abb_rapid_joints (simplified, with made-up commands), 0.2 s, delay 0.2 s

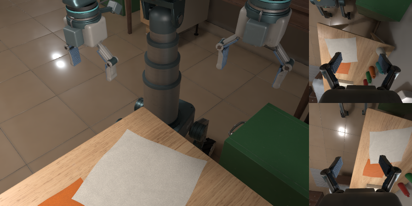R joints 99 6 -83 90 -86 98 -96, 448 74 968, 0 0 -100, 0 100 0, 96. L joints 0 110 18 120 113 -90 34, 362 399 1032, 0 0 -100, 0 100 0, 96. Torso joints 292. Base. Camera 830 479 1364, -62 -39 -68, -53 85 0
T_ROB_R: MoveAbsJ [99.0,5.7,-82.9,89.6,-86.2,97.6,-95.6], v10, fine, tool0;
T_ROB_R: g_MoveTo 96.0;
T_ROB_L: MoveAbsJ [0.0,110.1,17.5,120.1,113.3,-89.8,34.1], v10, fine, tool0;
T_ROB_L: g_MoveTo 96.0;
Set_torso [291.8];
Set_base [0.0,0.0,0.0];

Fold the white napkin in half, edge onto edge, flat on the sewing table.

T_ROB_R: MoveAbsJ [98.9,6.7,-82.7,90.7,-86.1,97.5,-95.5], v30, fine, tool0;
T_ROB_L: MoveAbsJ [-0.7,111.2,18.3,120.6,113.9,-89.2,35.0], v30, fine, tool0;
Set_base [11.0,8.7,3.8];
